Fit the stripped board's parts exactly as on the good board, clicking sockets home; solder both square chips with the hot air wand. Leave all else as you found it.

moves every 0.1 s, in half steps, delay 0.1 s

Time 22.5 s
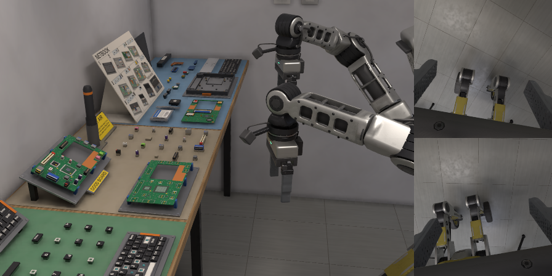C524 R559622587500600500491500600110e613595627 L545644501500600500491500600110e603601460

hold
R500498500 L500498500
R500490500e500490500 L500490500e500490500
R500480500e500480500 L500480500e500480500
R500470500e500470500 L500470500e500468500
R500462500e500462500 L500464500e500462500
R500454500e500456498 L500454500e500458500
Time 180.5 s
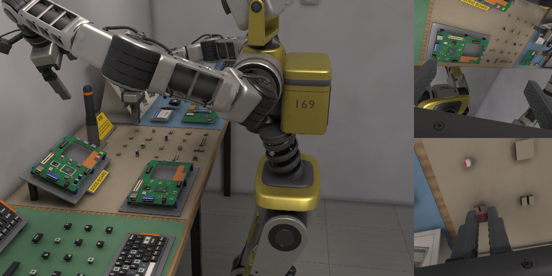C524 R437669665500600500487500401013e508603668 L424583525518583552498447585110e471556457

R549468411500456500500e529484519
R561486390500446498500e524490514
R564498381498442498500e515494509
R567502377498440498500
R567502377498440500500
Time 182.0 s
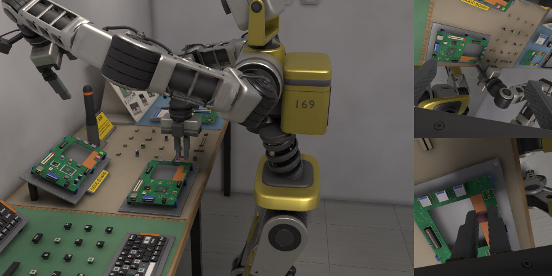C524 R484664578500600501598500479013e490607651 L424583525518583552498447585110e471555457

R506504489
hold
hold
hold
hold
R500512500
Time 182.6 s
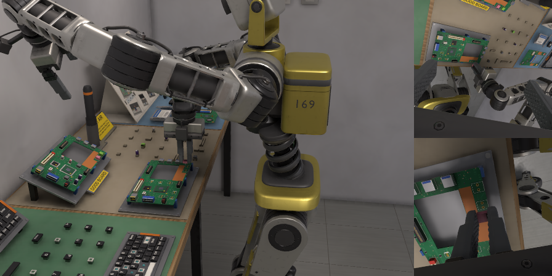C524 R485664576500600500599500483013e488609648 L424583525518583552498447585110e471556457

R500522500
R500526502
R500522502
R500516500
R500512500
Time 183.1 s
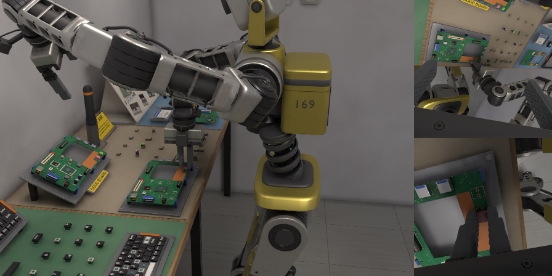C524 R485670576500600500598500483013e489611648 L424583525518583552498447585110e471556457

R500508500
R500506500
hold
hold
R500500500500500500510
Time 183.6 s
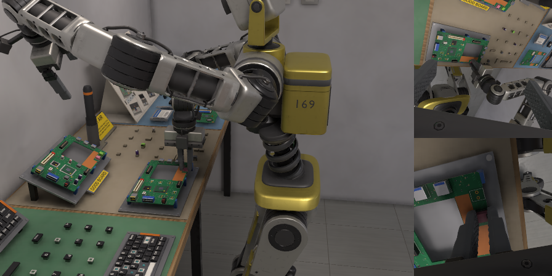C524 R486671576500600500599500483013e489612648 L424583525518583552498447585110e471555457

R500500500500500500507
hold
hold
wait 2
R500490500
R498480502
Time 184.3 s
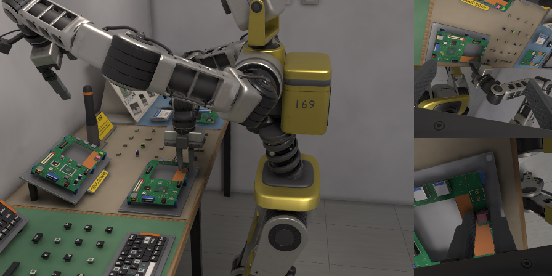C524 R486671576500600500599500483020e489612648 L424583525518583552498447585110e471555457

R490472511
R482472525500500500506
R463482551
R447494576
R434500592
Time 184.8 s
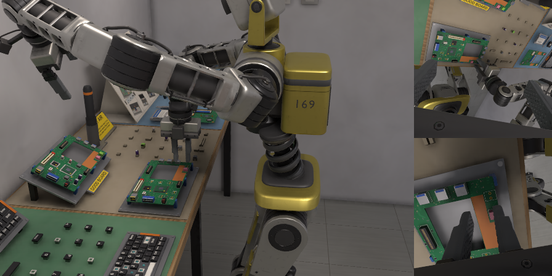C524 R481665582500600500599500483026e492608653 L424583525518583552498447585110e471556457

R428502602
R426502605
R426502605
R424510603
R426520601
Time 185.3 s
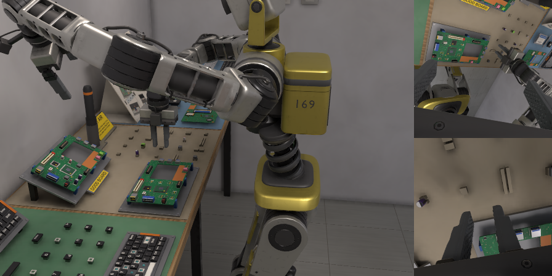C524 R462666608500600500598500483026e505601666 L424583525518583552498447585110e471556457

R436526591
R447526574
R466520547
R482512523
R494504509
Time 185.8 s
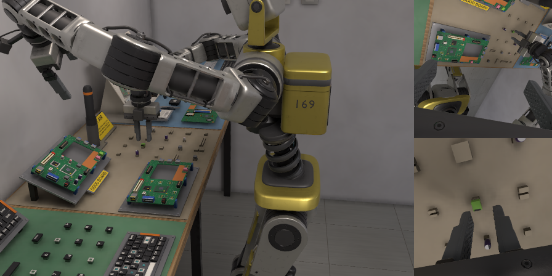C524 R447671630500600499598500483026e507602668 L424583525518583552498447585110e471555457

hold
R500500500
hold
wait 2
R500508500
R500518500
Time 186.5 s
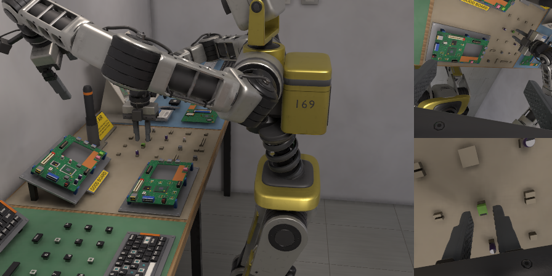C524 R446672631500600500598500483026e507602667 L424583525518583552498447585110e471555457

R500520502
R500516502
R500510500
hold
hold
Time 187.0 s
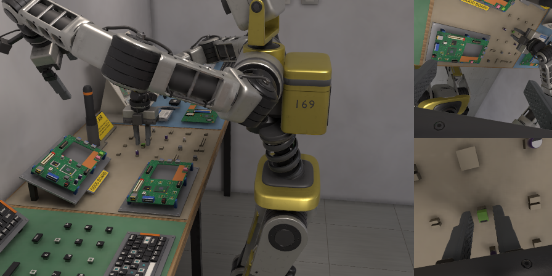C524 R446676631500600500598500483026e507604667 L424583525518583552498447585110e471555457

R500500500500500500482
hold
hold
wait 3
R500492500
R502478498500498500500
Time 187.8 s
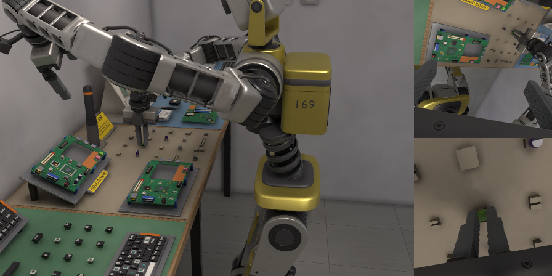C524 R446676631500600500598500483011e507604667 L424583525518583552498447585110e471555457

R508456489500490500500
R518440479500480500500e503468509
R536448455500458500500e501470506
R556466432500438498500e503488505
R570486418500424498500e496500497
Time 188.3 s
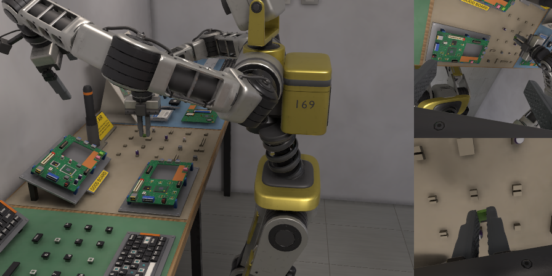C524 R450665626499600500600501500011e508598669 L424583525518583552498447585110e471556457

R574496411500418500500
R576500407500416500500
R576500407500416498500
R576500409500416498500
R574500411498416498500
